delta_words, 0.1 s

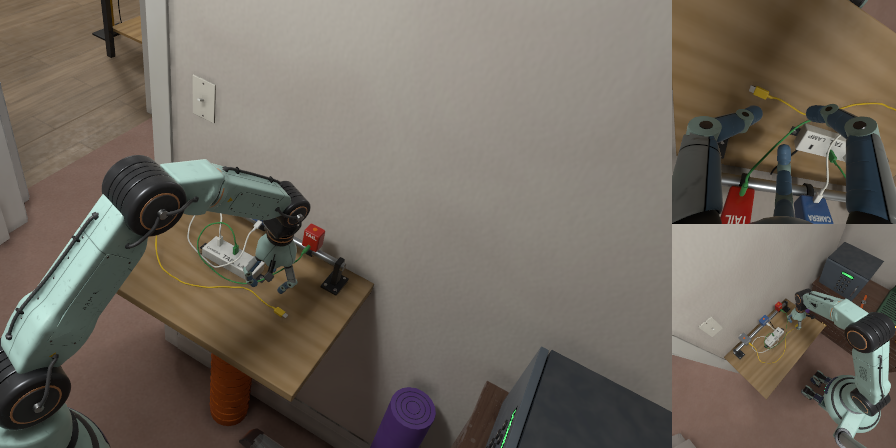R 13 1041 918, -6 100 4, -79 -7 60, 57, tips 0 -36 146, 32 19 146, -32 18 146. Base. Camera 1150, 11 67 73, 99 -16 0

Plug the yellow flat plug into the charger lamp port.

R down 21 tipaway 0 close 1i500500500m500500500
